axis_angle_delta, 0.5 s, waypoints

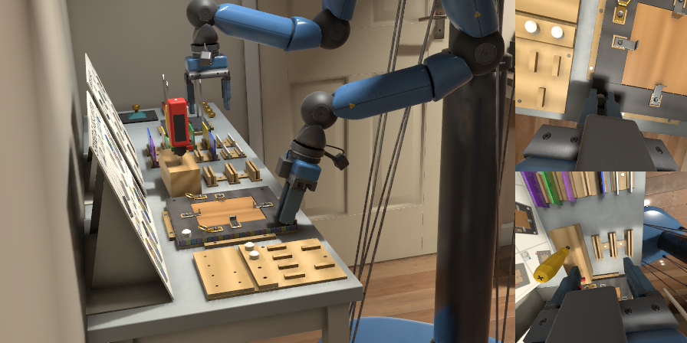R 478 -157 185, 0 0 -100, -99 -16 0, 76. L 350 206 36, 34 4 -94, 13 -99 0, 17. Base. Camera 525 1508 585, -9 -94 -33, -99 11 -5

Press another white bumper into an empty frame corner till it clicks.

right position: 0.0 0.0 0.0
left position: 0.0 0.0 0.0; rotation: 0.98 0.14 -0.16 0.1; gripper: 3.4
base: 0.0 0.0 0.0
